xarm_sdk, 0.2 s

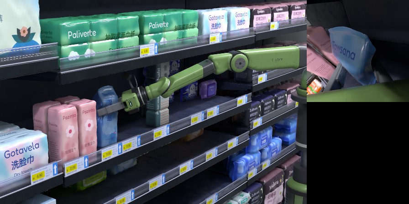R 517 619 124, 73 59 -34, 63 -78 0, 52. Camera -641 1851 572, 58 -78 -24, -80 -60 1
arm.set_servo_cartesian([517.4, 619.5, 123.6, -179.8, -70.0, 39.0])
arm.set_gripper_position(424)

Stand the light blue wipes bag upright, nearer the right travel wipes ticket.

arm.set_servo_cartesian([515.6, 618.1, 127.6, -180.0, -70.0, 39.1])
arm.set_gripper_position(352)
